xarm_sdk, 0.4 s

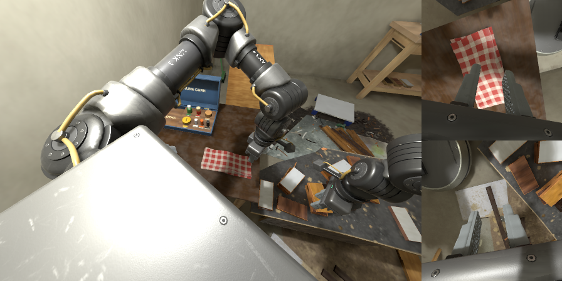R 424 -149 215, 0 0 -100, 100 -1 0, 31. L 426 101 214, 1 -1 -100, -100 2 -1, 31. Head 42 55. Camera 104 48 719, 43 38 -82, 67 -74 0
right.set_servo_cartesian([423.6, -149.2, 215.2, 179.8, 0.0, 89.5])
right.set_gripper_position(239)
left.set_servo_cartesian([426.2, 100.6, 213.6, -179.7, -0.4, -91.1])
left.set_gripper_position(239)
head.move(41.9, 54.9)

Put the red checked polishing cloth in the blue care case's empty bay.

right.set_servo_cartesian([423.6, -149.2, 215.2, 179.8, 0.0, 89.4])
left.set_servo_cartesian([426.7, 117.7, 189.6, -179.7, -0.3, -99.6])
left.set_gripper_position(263)
head.move(41.8, 54.9)
